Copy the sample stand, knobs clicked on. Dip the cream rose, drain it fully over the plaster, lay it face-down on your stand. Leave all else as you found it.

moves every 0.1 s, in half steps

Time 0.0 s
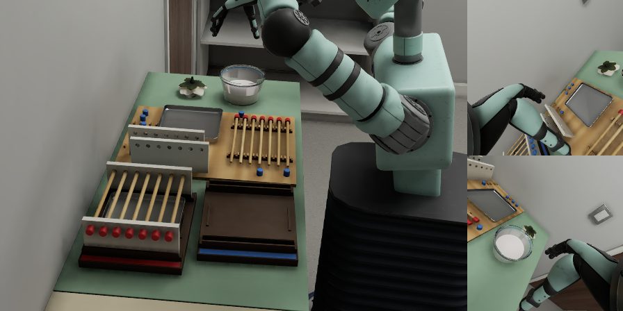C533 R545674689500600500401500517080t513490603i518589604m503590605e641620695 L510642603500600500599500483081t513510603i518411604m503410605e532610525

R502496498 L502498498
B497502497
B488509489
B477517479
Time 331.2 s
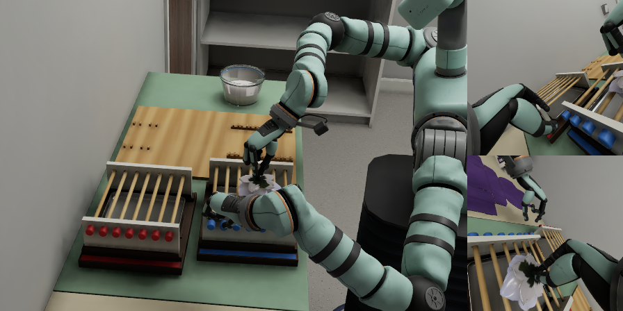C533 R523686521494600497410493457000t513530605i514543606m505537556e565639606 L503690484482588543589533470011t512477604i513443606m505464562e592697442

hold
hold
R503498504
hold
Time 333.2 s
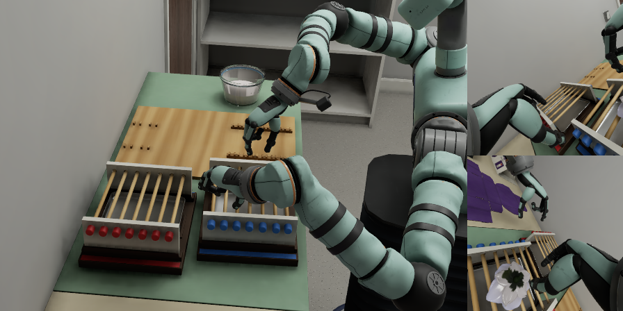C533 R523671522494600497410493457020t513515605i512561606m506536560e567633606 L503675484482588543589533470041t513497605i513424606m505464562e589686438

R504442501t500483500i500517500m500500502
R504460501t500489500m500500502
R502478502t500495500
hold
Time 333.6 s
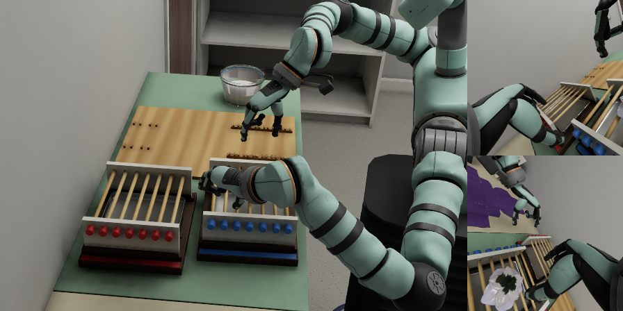C533 R523664522494600497410493457040t512503605i512575606m505536562e568629605 L503675484482588543589533470041t513497605i513424606m505464562e589686438

hold
hold
hold
hold
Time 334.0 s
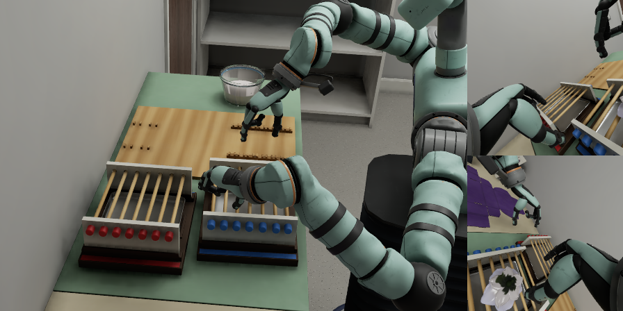C533 R523664522494600497410493457040t513503605i512575606m505536563e568629605 L503675484482588543589533470041t513497605i513424606m505464562e589686438

hold
hold
hold
hold
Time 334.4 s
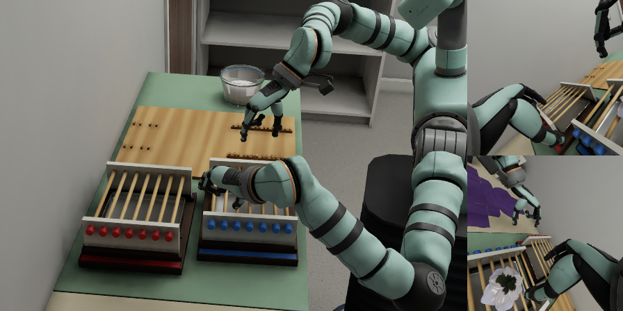C533 R523664522494600497410493457040t513503605i512575606m505536563e568629605 L503675484482588543589533470041t513497605i513424606m505464562e589686438

hold
hold
hold
hold
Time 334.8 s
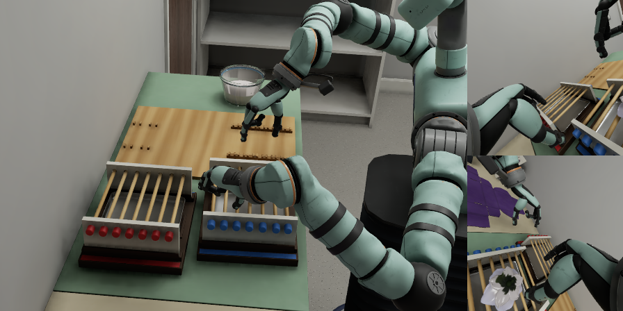C533 R523664522494600497410493457040t513503605i512575606m505536563e568629605 L503675484482588543589533470041t513497605i513424606m505464562e589686438

hold
hold
hold
hold
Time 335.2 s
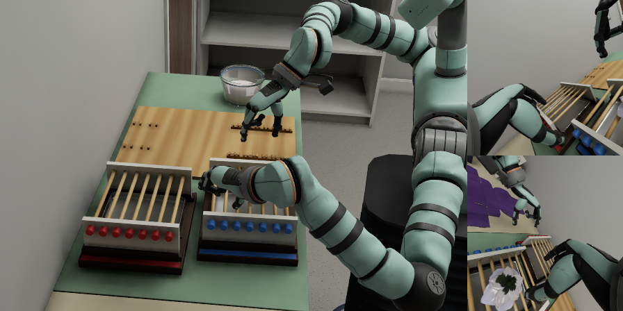C533 R523664522494600497410493457040t513503605i512575606m505536563e568629605 L503675484482588543589533470041t513497605i513424606m505464562e589686438

done
